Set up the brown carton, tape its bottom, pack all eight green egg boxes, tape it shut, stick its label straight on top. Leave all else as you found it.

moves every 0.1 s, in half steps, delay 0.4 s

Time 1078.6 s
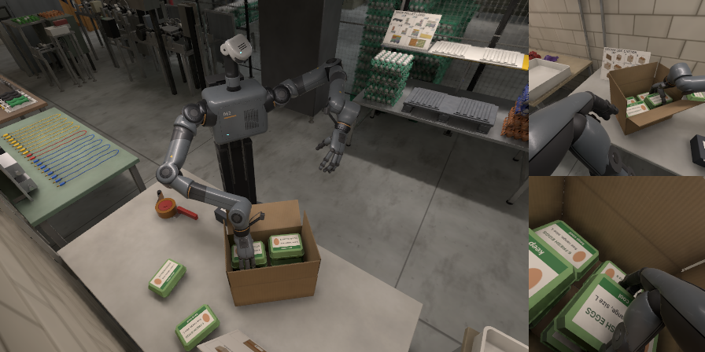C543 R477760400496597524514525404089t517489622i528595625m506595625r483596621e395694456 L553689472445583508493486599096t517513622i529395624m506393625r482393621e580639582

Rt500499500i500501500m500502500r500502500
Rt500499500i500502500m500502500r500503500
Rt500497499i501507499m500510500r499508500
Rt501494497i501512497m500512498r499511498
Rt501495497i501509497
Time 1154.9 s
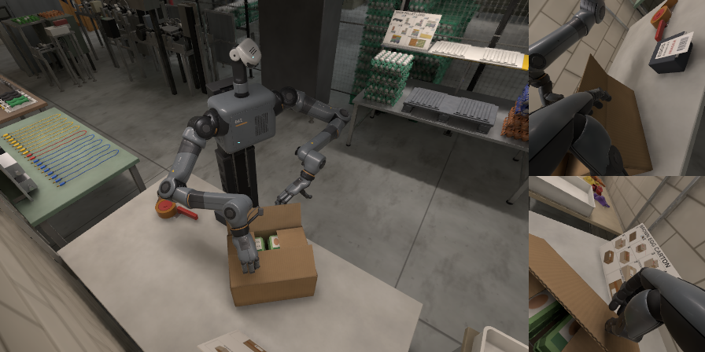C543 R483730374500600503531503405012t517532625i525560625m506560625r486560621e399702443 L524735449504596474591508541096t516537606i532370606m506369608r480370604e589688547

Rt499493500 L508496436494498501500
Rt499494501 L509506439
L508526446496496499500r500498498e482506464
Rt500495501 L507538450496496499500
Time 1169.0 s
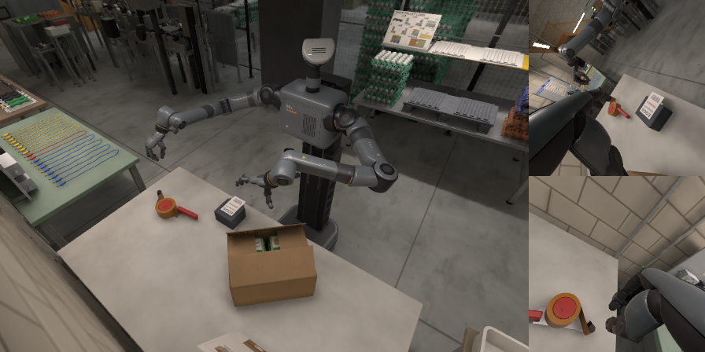C543 R363714506500600500420500440010t517533624i525560625m506560625r486560621e440689592 L489707435474596487568508428096t516537606i532370606m506369607r480369604e600674426

B500500572
B500500567
L499498502 B500500562
B500500557
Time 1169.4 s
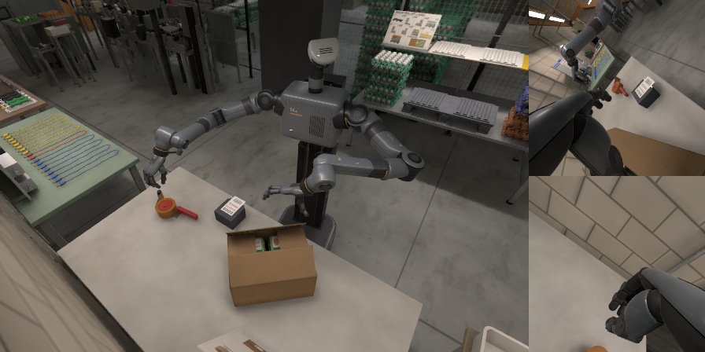C543 R379714460500600500436500423010t517533624i525560625m506560625r486560621e433689562 L519707422478596481584509446096t516537606i532370606m506369607r480369604e629674440

R498500503 B500500551
L499500502 B500500546
B500500539
R499498502 B500500532
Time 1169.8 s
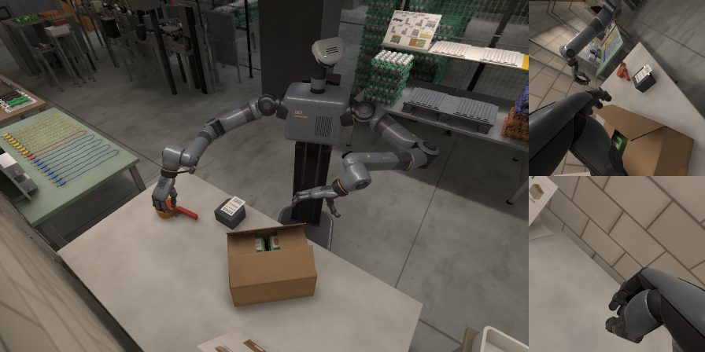C543 R400714426500600500453500412010t517533624i525560625m506560625r486560621e433689535 L545707416482596477593509464096t516537606i532370606m506369607r480369604e650674456

B500500525
R499500502 L497500500500502500500 B500500518
B500500511
R498500503
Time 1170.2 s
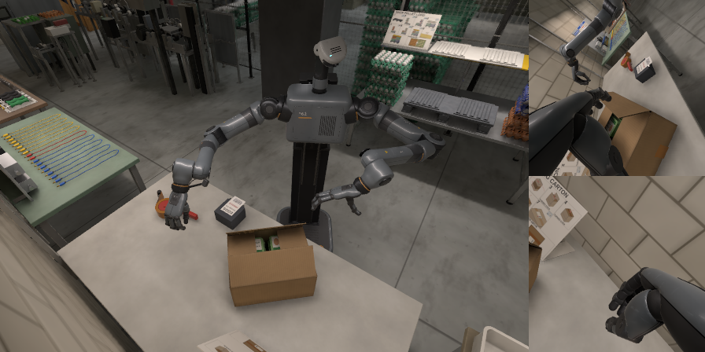C543 R417714406500600500465500406010t517533624i525560625m506560625r486560621e436689518 L562707416485596474597509477096t516537606i532370606m506369607r480369604e662674470

hold
hold
hold
L500500500
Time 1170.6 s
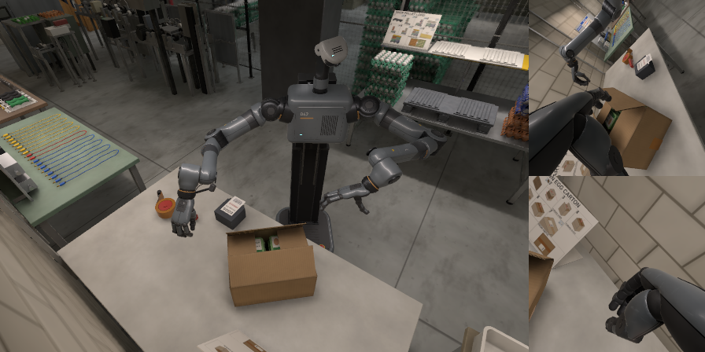C543 R424714400500600500470500405010t517533624i525560625m506560625r486560621e438689511 L568707416486596474598509480096t516537606i532370606m506369607r480369604e666674476

hold
hold
hold
R500508500e500508500 L500508500e500508500
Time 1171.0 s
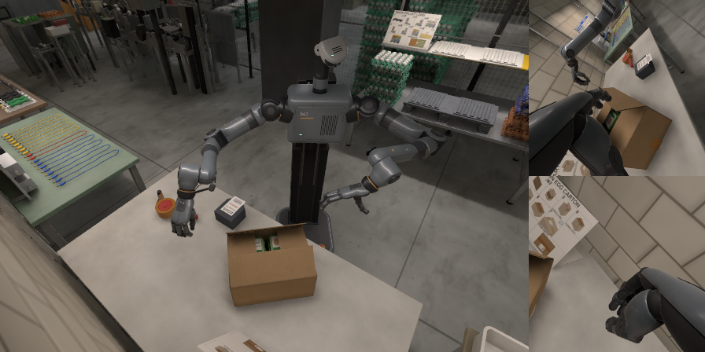C543 R424714400500600500470500405010t517533624i525560625m506560625r486560621e438689511 L568707416486596474598509480096t516537606i532370606m506369607r480369604e666674476

R500522500e500522500 L500522500e500522500
R500536500e500536500 L500536500e500536500
R500546500e502544501 L500546500e500544500
R500552500e502546501 L500552500e500546503
R500546500e502542501 L500546500e502542501
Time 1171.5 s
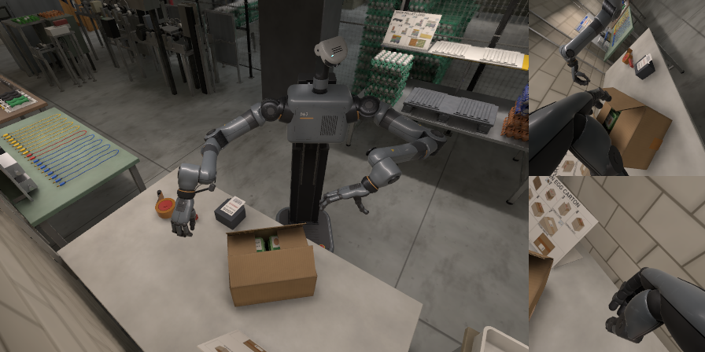C543 R424715400500600499470500405010t517533624i525560625m506560625r486560621e438689511 L568707416486596474598509480096t516537606i532370606m506369607r480369604e666675476

R500538500e500538500 L500538500e500538500
R500536500e500538500 L500536500e500538500
R500538500e500538500 L502538501e500538500
R500538500e499538502 L500538500e500538500
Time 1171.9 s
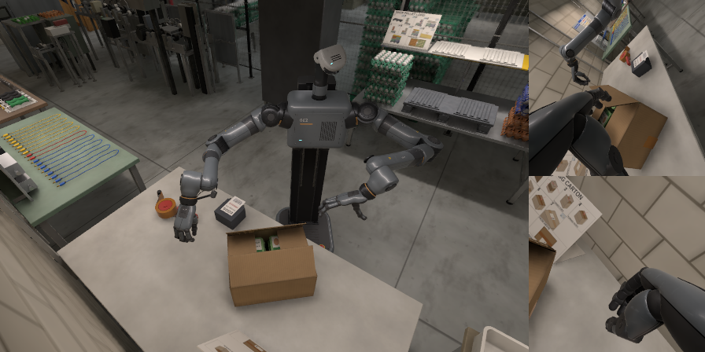C543 R424725400500600500470500405010t517533624i525560625m506560625r486560621e438698511 L568717416486596474598509480096t516537606i532370606m506369607r480369604e666684476

R500540500e499540502 L500538500e500540500
R502538501e500542500 L500538500e500542500
R500538500e500540500 L500540500e500540500
R500538500e500540500 L500538500e500538500
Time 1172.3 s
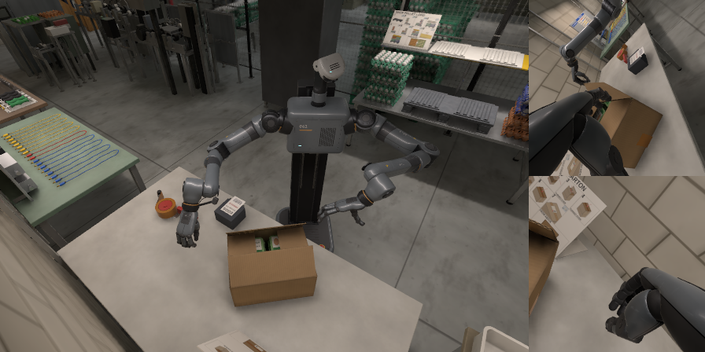C543 R424733400500600500470500405010t517533624i525560625m506560625r486560621e438707511 L568726416486596474598509480096t516537606i532370606m506369607r480369604e666692476

R500530500e498536499 L500530500e501536498
R500514500e498524499 L500516500e500524500
hold
hold
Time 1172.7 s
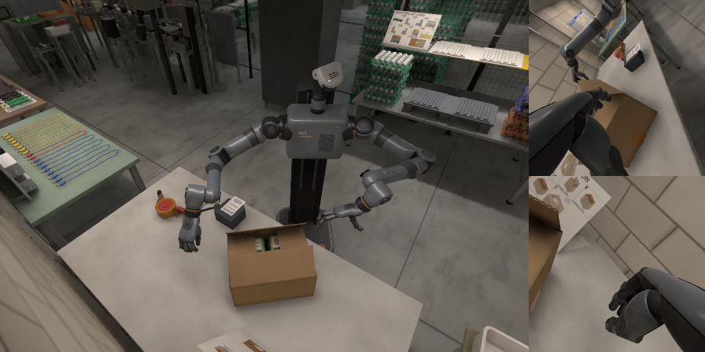C543 R424742400500600500470500405010t517533624i525560625m506560625r486560621e438716511 L568734416486596474598509480096t516537606i532370606m506369607r480369604e666701476

R500502503 L500500503
hold
Rr500501500
R493498512498498499500t500494500i501506500m500506500r499506500
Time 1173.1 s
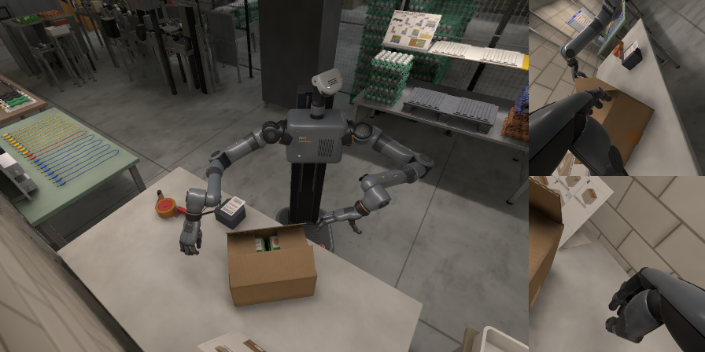C543 R424746400500600499470499405010t517533624i525560625m506560625r486560621e438721511 L568738416486596474598509480096t516537606i532370606m506369607r480369604e666706476

R481496536495496496500t500488500i501512500m500512500r499509500
R463494562495496496500t500484500i502516500m500515500r499513500
R448492581495498496500t500484500i501515500m500515500r499516500
R440492590495500496500i501510500m500510500r499511500
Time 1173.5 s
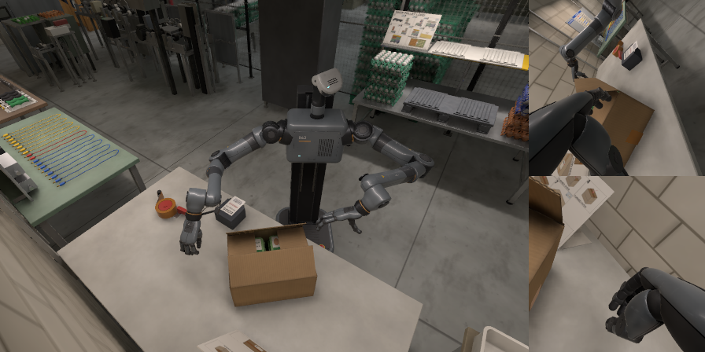C543 R424746401500600499470500405010t517533624i525560625m506560625r486561621e437721512 L568738416486596474598509480096t516537606i532370606m506369607r480369604e666706476

R438496591497502498500r499507500
R438500591498504499500
R440504592498506499500
R443510592500506500500
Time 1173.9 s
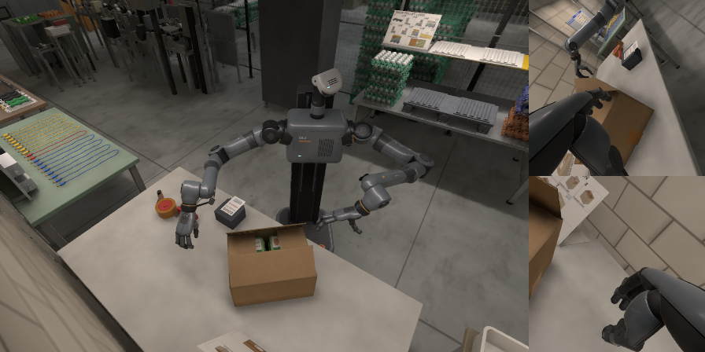C543 R415744415503600495472496404045t517516624i526578625m506578625r485577621e434721528 L568738416486596474598509480096t516537606i532370606m506369607r480369604e666706476

R442512594502508501500
R444518593503508500500
R449524594503510500500
R452528594504510501500
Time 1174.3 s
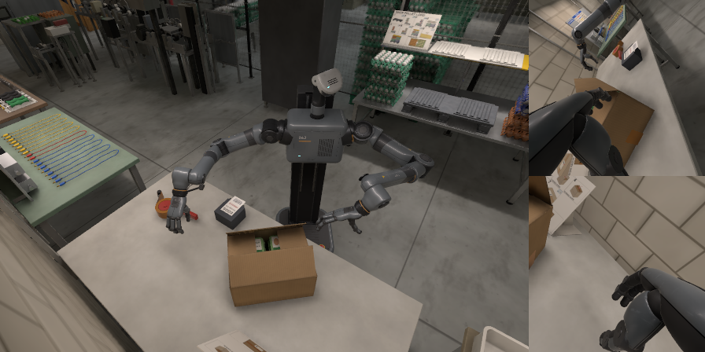C543 R403744432504600493469494405051t517513624i527581625m506581625r484581621e435722541 L568738416486596474598509480096t516537606i532370606m506369607r480369604e666706476

R457534593506512502500
R466542592506514502500
R474550591506514502500
R485550579508514503500
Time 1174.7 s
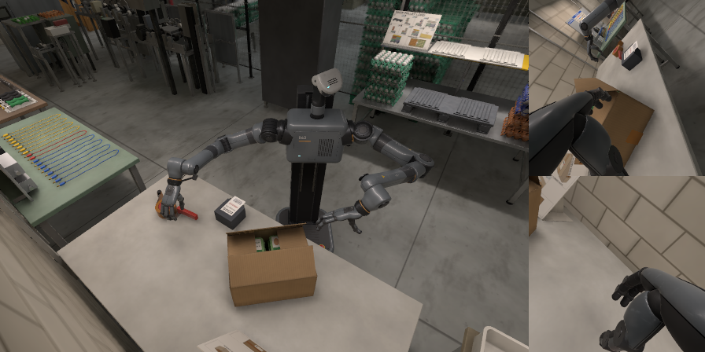C543 R389749455503600493462495408051t517513624i527581625m506581625r484581621e440727556 L568738416486596474598509480096t516537606i532370606m506369607r480369604e666706476

R494546561509512502500
R499530534
R500514513503502500500
hold
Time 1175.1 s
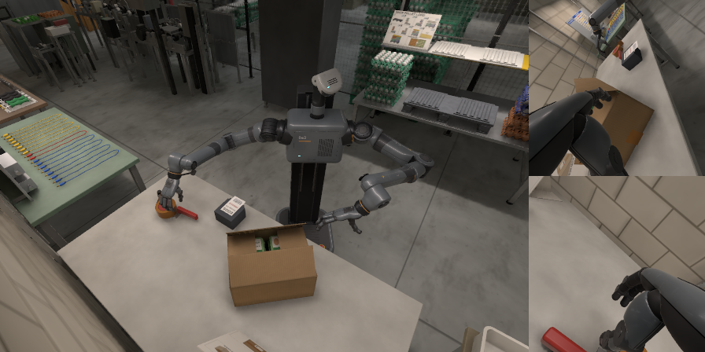C543 R382757472501600496455497411051t517513624i527581625m506581625r484581621e445729564 L568738416486596474598509480096t516537606i532370606m506369607r480369604e666706476

hold
R503506500
R509538502500498500500
R515570504500494500500
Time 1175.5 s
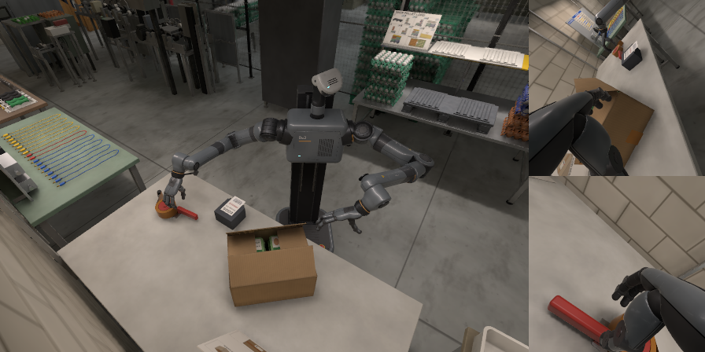C543 R381763481500600500450500414051t517513624i527581625m506581625r484581621e449731569 L568738416486596474598509480096t516537606i532370606m506369607r480369604e666706476

R513570502
R504550501
R502540501e506506502
R500536500
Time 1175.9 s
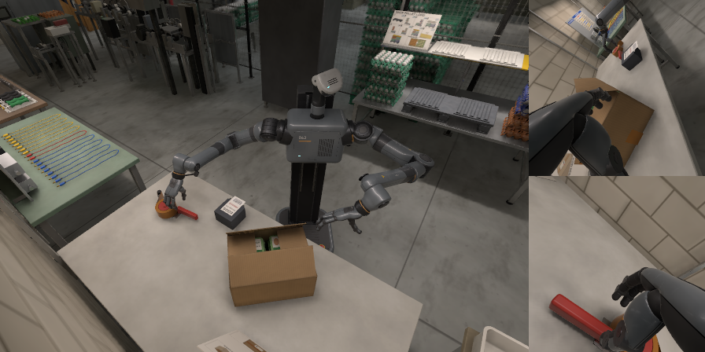C543 R382767481500600500450500413051t517513624i527581625m506581625r484581621e450732570 L568738416486596474598509480096t516537606i532370606m506369607r480369604e666706476

R500522500
R500508500
hold
Rt500505500i500497500m500497500r500497500
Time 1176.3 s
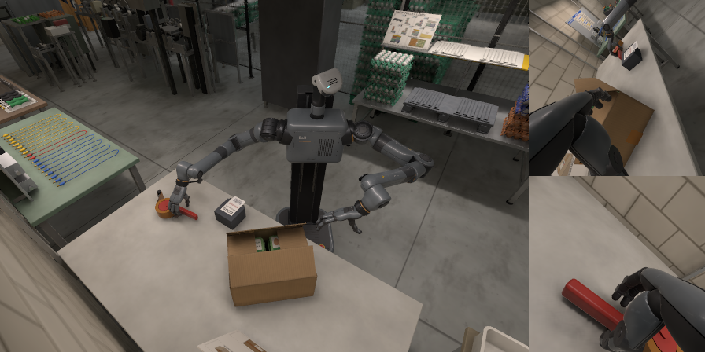C543 R384779482500600500452500412051t517513624i527581625m506581625r484581621e453736570 L568738416486596474598509480096t516537606i532370606m506369607r480369604e666706476

Rt500507500i500495500m500495500r500495500
Rm500495500
Rt500505500i500495500m500495500r500495500
Rt500504500i500495500m500495500r500495500
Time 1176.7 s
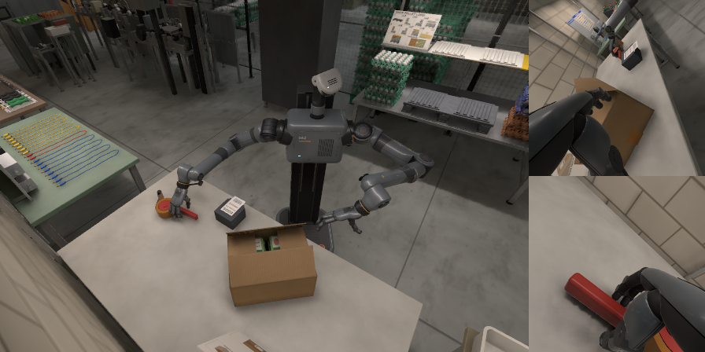C543 R384782482500600500452500412051t517513624i527581625m506581625r484581621e453736570 L568738416486596474598509480096t516537606i532370606m506369607r480369604e666706476

Rt500504500i500495500m500495500r500495500
Rt500504500i500495500m500495500r500495500
Rt500505500i500496500m500495500r500495500
Rt500505500i500495500m500495500r500495500
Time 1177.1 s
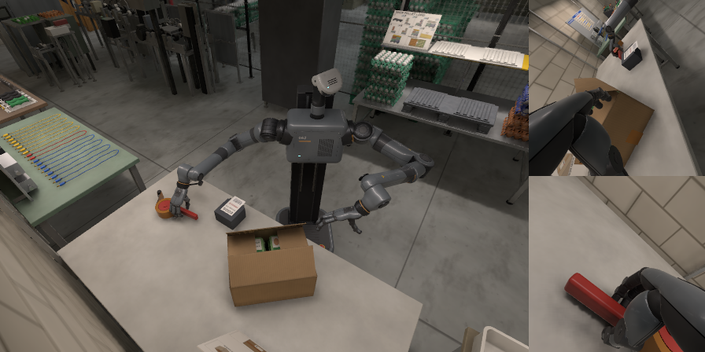C543 R384782482500600500452500412038t517520624i526575625m506575625r485575621e453736570 L568738416486596474598509480096t516537606i532370606m506369607r480369604e666706476

Rt500505500i500495500m500495500r500494500
Rt500505500i500495500m500495500r500494500
Rt500505500i500495500m500499500r501494500
Rt500501500i500495500r500499500
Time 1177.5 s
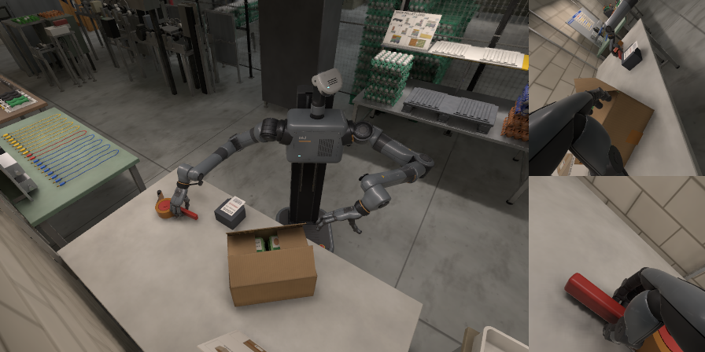C543 R384782482500600500452500412027t517525624i526569625m506568625r485569621e453736570 L568738416486596474598509480096t516537606i532370606m506369607r480369604e666706476

Rt500507498i500497499m500497499r500498499
Rt501518494i499492497m500494498r500496498
Rt503528490i499487495m500491497r500495498
Rt503529489i499486495
Ri499485495m500491497
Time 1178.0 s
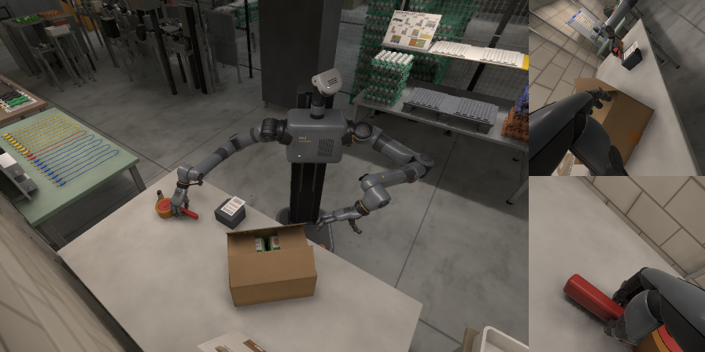C543 R384782482500600500452500412020t517528624i525564625m506565625r486564622e453736570 L568738416486596474598509480096t516537606i532370606m506369607r480369604e666706476

hold
Rt504528489
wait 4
R500498500
hold
hold
R498478503494502491500
R496458502489504482500
R496448502486506479500
R499448502484506478500
R499446502485506476500
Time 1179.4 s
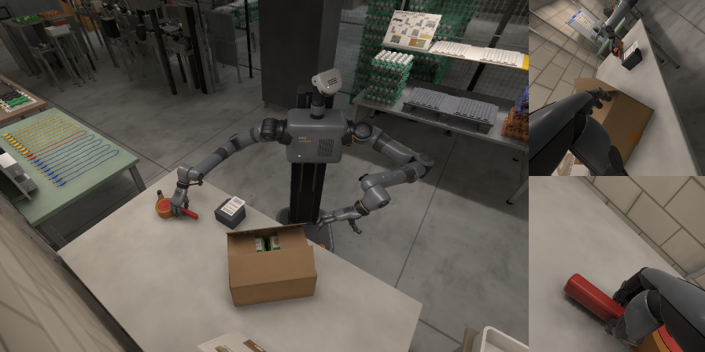C543 R384782482501600500452500412016t517531624i525563625m506564625r486564621e453736570 L568738416486596474598509480096t516537606i532370606m506369607r480369604e666706476

R498448503487506478500
R498452503486508479500
R498456503484510481500
R498456503484510481500i499484494m500490495
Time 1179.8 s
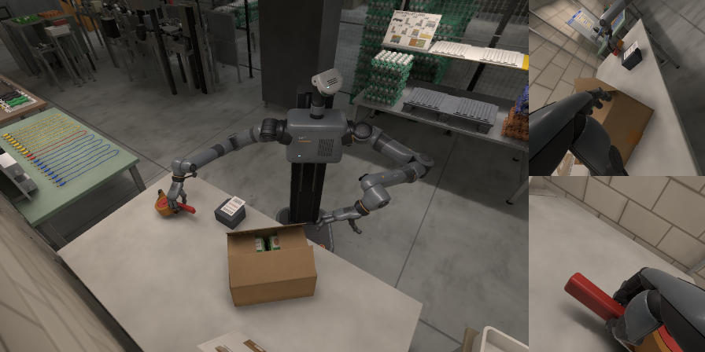C543 R383771482518598489449500414016t517531623i525564625m506564625r486564621e451734569 L568738416486596474598508480096t516537606i532370606m506369607r480369604e666706476

R498458503483510480500
R498458503483510480500
R498458503484512481500
R499458504483514480500
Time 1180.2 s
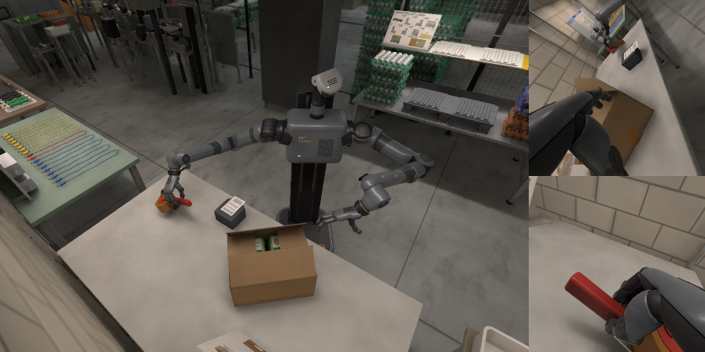C543 R383761482532592477443500418016t517531623i525564625m506564625r486564621e450733568 L568738416486596474598508480096t516537606i532370606m506369607r480369604e666706476

R499460504480514477500
R499460504478514476500
R499460504477516477500
R501466506476516479500
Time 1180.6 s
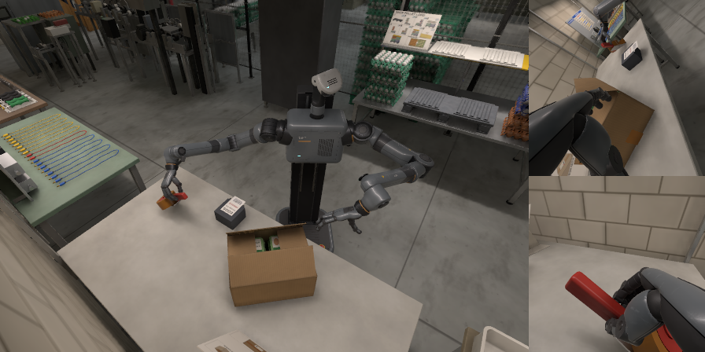C543 R383752482544582464437500423016t517531623i525564625m506564625r486564621e449734567 L568738416486596474598508480096t516537606i532370606m506369607r480369604e666706476

R501470506476516479500
R501472506476516479500
R500474503474516481500
R500474503473514482500
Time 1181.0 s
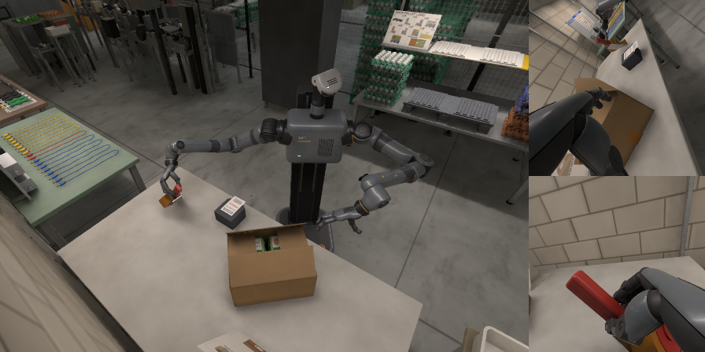C543 R383743482552565445428500431016t517531623i525564625m506564625r486564621e451736566 L568738416486596474598508480096t516537606i532370606m506369607r480369604e666706476

R502474504473512482500
R502474504473514482500
R502474504472514484500
R503468502472512484500
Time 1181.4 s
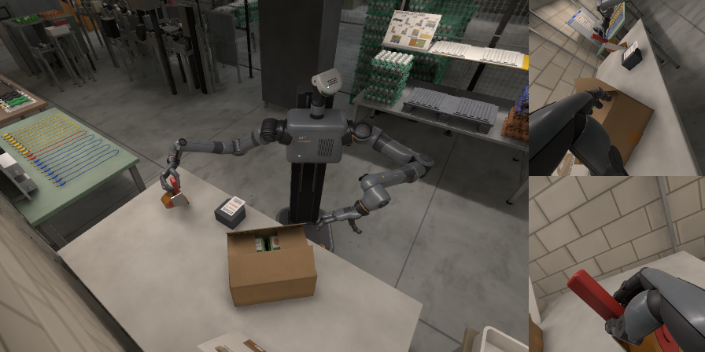C543 R383737482554545429420500440016t517531623i525564625m506564625r486563621e455741565 L568738416486596474598508480096t516537606i532370606m506369607r480369604e666706476

R503462500474510485500e519516494
R502460501474510488500
R503462502476510489500
R503476502485506494500
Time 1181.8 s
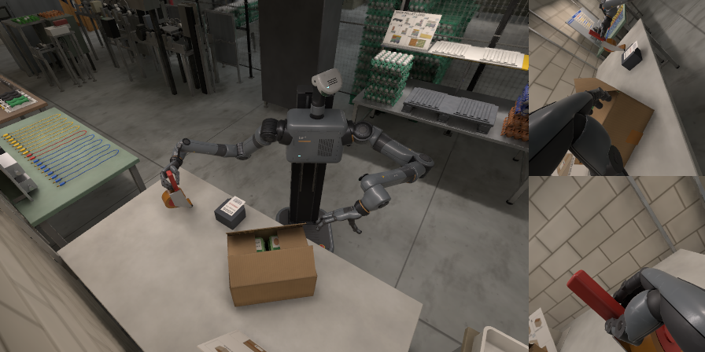C543 R383731483551521416415500448016t517531623i525564625m506563625r486563621e461747564 L568738416486596474598508480096t516537606i532370606m506369607r480369604e666706476

hold
hold
hold
hold
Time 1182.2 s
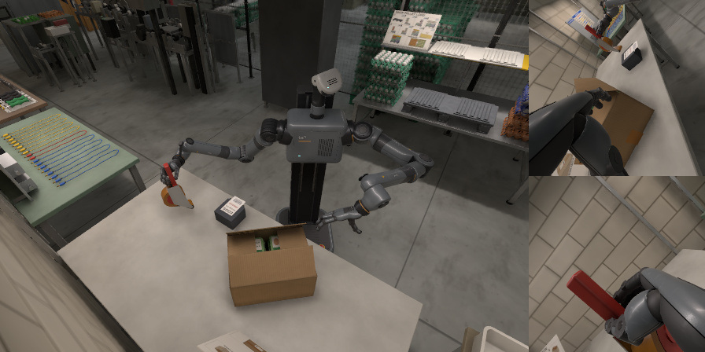C543 R383723483545501411411500455016t518531623i525564625m506563624r486562620e465751562 L568738416486596474598508480096t516537606i532370606m506369607r480369604e666706476

hold
R504496498r500498500
hold
R503498500498500499500
hold
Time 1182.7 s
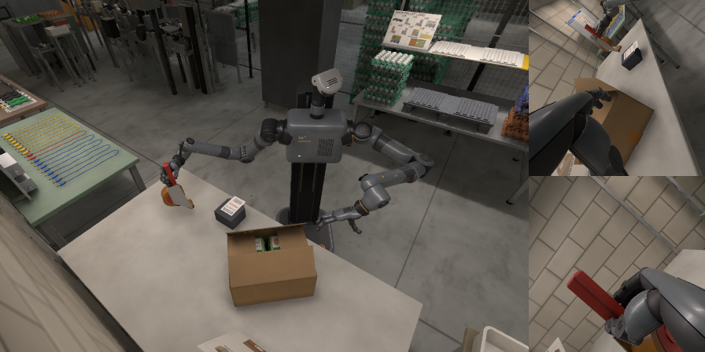C543 R383722483545500411411500455016t518531623i525564625m506563624r486562620e465752562 L568738416486596474598508480096t516537606i532370606m506369607r480369604e666706476

hold
R500502480502500494500 L496492495495506504500
R497508458505502486500 L494480485490514507500
R486512436507504480500 L508468473484520511500
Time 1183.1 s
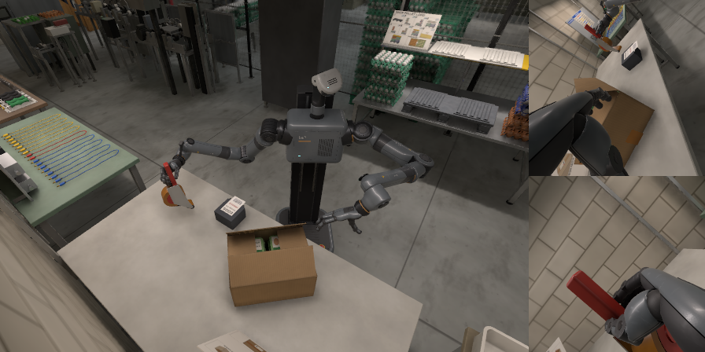C543 R383722482545500411411500455016t518531623i525564625m506563624r486563621e466752562 L568738416486596474598508480096t516537606i532370606m506369607r480369604e666706476

R472514424510506477500 L525458467480524513500
R463514419510506477500 L525450464478528513500
R458514420510508477500 L509448464478528513500
R455512421508508476500 L475450466479526514500
